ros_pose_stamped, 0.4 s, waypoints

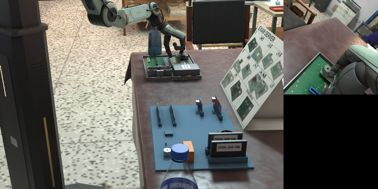R 734 38 819, 2 -2 -100, 82 -57 3, 15, tips 19 33 149, 20 81 150, 8 52 90, -13 48 79. Base. Camera -669 -1158 1398, 64 66 -40, 71 -70 -2
pose: {position: {x: 0.7339, y: 0.0376, z: 0.8189}, orientation: {x: 0.885, y: 0.465, z: 0.005, w: 0.012}}
gripper: {position: 0.0149}
thumb: {thumb_x: 0.0191, thumb_y: 0.0327, thumb_z: 0.1489}
index: {index_x: 0.0200, index_y: 0.0811, index_z: 0.1499}
middle: {middle_x: 0.0079, middle_y: 0.0522, middle_z: 0.0895}
ring: {ring_x: -0.0133, ring_y: 0.0481, ring_z: 0.0794}
base: {forward: 0.0000, left: 0.0000, turn_left: 0.000}

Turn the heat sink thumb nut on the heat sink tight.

pose: {position: {x: 0.7472, y: 0.0616, z: 0.8184}, orientation: {x: 0.885, y: 0.465, z: 0.004, w: 0.012}}
gripper: {position: 0.0131}
thumb: {thumb_x: 0.0190, thumb_y: 0.0328, thumb_z: 0.1488}
index: {index_x: 0.0199, index_y: 0.0777, index_z: 0.1493}
middle: {middle_x: 0.0083, middle_y: 0.0521, middle_z: 0.0896}
ring: {ring_x: -0.0133, ring_y: 0.0481, ring_z: 0.0791}
base: {forward: 0.0001, left: 0.0000, turn_left: 0.000}
